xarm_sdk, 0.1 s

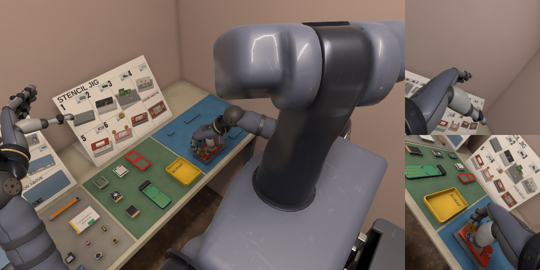R 446 -313 48, 0 0 -100, 93 37 0, 18, tips 15 31 124, 23 65 125, 6 63 125, -10 40 59, -21 40 54. L 586 74 441, 18 -98 -9, -95 -15 -29, 96, tips 15 12 123, 21 -106 124, 4 -106 125, -13 -107 122, -28 -104 102. Base. Camera -1 225 824, 46 -55 -70, -77 -64 0
right.set_servo_cartesian([446.2, -312.7, 47.6, -179.8, -0.1, 111.7])
right.set_gripper_position(161)
right.move_thumb(15.2, 30.6, 123.8)
right.move_index(22.9, 64.6, 125.0)
right.move_middle(5.6, 63.0, 125.3)
right.move_ring(-9.6, 39.8, 59.5)
right.move_little(-21.3, 39.9, 54.1)
left.set_servo_cartesian([586.2, 73.7, 441.3, -107.0, -72.5, -153.4])
left.set_gripper_position(850)
left.move_thumb(15.0, 12.0, 123.1)
left.move_index(21.1, -105.7, 124.2)
left.move_middle(4.0, -106.2, 125.3)
left.move_ring(-12.6, -106.9, 121.5)
left.move_little(-28.1, -104.4, 102.2)
base.move(0.0, 0.0, 0.0)

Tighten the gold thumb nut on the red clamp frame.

right.set_servo_cartesian([446.5, -311.5, 48.5, -180.1, 0.3, 84.7])
right.set_gripper_position(29)
right.move_thumb(16.9, 41.8, 120.7)
right.move_index(22.3, 59.9, 123.8)
right.move_middle(5.8, 57.0, 123.3)
right.move_ring(-9.6, 40.8, 57.5)
right.move_little(-21.3, 40.9, 52.0)
left.set_servo_cartesian([586.6, 74.1, 441.0, -106.9, -72.5, -153.4])
base.move(-0.1, -0.1, 0.0)
